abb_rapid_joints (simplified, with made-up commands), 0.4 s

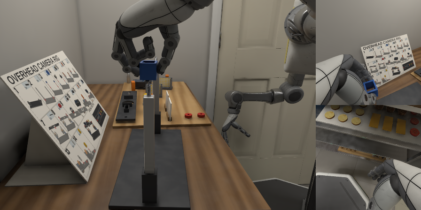R joints 2 14 -33 97 -155 86 -162, 300 -20 556, -62 1 -78, 73 36 -58, 104, tips 9 -10 133, 25 112 135, 7 113 135, -11 113 131. L joints -45 80 73 65 109 -84 -5, 259 860 1097, 24 -41 -88, -88 -47 -3, 24, tips 15 -30 134, 25 -70 135, 7 -70 135, -11 -46 60. Torso joints 670. Base. Camera 7 1220 1177, 51 -79 -33, -84 -54 0
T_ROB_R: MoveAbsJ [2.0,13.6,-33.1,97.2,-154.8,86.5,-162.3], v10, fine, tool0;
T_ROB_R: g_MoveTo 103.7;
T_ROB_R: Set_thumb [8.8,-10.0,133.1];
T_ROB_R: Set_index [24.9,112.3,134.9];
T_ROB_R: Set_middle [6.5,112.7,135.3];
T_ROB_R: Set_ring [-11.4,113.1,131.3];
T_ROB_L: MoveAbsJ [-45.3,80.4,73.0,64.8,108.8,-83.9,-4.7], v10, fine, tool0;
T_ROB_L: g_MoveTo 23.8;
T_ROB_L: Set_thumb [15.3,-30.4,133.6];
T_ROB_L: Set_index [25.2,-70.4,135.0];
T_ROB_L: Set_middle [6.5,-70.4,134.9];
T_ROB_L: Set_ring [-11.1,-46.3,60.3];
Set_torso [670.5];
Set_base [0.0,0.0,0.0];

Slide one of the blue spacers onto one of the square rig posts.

T_ROB_R: Set_thumb [8.8,-9.9,133.1];
T_ROB_R: Set_index [24.9,112.2,134.9];
T_ROB_R: Set_ring [-11.4,113.0,131.4];
T_ROB_L: MoveAbsJ [-45.2,79.1,72.1,66.5,108.0,-82.3,-3.7], v30, fine, tool0;
T_ROB_L: g_MoveTo 9.1;
T_ROB_L: Set_thumb [12.3,-49.4,127.6];
T_ROB_L: Set_index [23.7,-59.6,132.0];
T_ROB_L: Set_middle [5.9,-60.7,130.8];
T_ROB_L: Set_ring [-11.0,-46.1,60.0];
